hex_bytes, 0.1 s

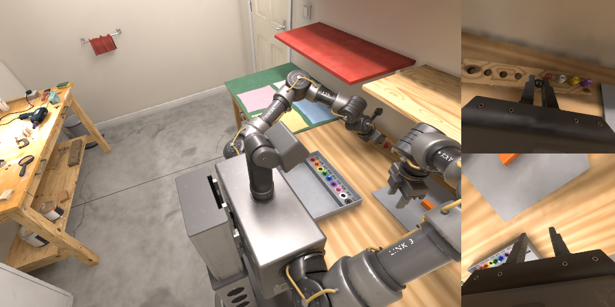R 435 713 433, 0 100 0, -1 0 -100, 44. L 564 791 798, 69 69 22, 30 0 -95, 14. Base. Camera 860, -11 70 71, 99 16 0

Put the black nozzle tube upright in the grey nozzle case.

8008008008008008009A97A388175B75E8088A8E8D800800800
